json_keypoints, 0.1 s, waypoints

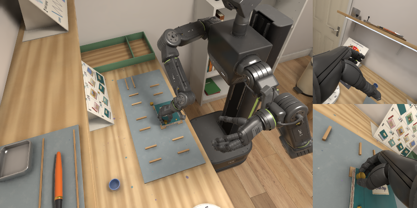R 465 121 46, 1 0 -100, 90 -43 1, 14, tips 13 25 105, 21 51 106, 5 52 106, -9 36 47, -18 35 43. L 397 455 410, 72 -56 -41, -64 -76 -8, 81, tips 13 10 103, 18 -89 104, 3 -90 105, -11 -90 102, -24 -88 86. Base. Camera 637 735 946, -14 -63 -76, -95 30 -7
{"right": {"points": [463.5, 121.3, 166.5, 449.4, 128.0, 46.3, 479.8, 113.6, 46.7], "thumb": [12.7, 25.5, 104.9], "index": [20.7, 51.1, 106.0], "middle": [5.0, 52.3, 105.7], "ring": [-8.6, 35.7, 47.2], "little": [-18.4, 35.5, 42.9]}, "left": {"points": [310.6, 522.0, 459.7, 364.6, 416.4, 406.1, 429.1, 493.2, 414.2], "thumb": [12.7, 10.3, 103.3], "index": [17.7, -89.0, 104.3], "middle": [3.3, -89.5, 105.3], "ring": [-10.5, -90.1, 102.1], "little": [-23.7, -87.9, 85.7]}, "base": [0.0, 0.0, 0.000]}

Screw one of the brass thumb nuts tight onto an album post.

{"right": {"points": [463.8, 120.7, 167.1, 446.6, 128.5, 46.9, 482.8, 111.3, 47.3], "thumb": [12.6, 22.7, 104.0], "index": [20.5, 55.1, 106.2], "middle": [5.7, 56.6, 106.0], "ring": [-7.9, 34.2, 47.7], "little": [-17.8, 34.6, 42.8]}, "left": {"points": [310.7, 521.5, 460.0, 364.7, 416.0, 406.3, 429.2, 492.7, 414.6], "thumb": [12.6, 10.3, 103.3], "ring": [-10.6, -90.1, 102.1]}, "base": [-0.1, -0.4, -0.001]}
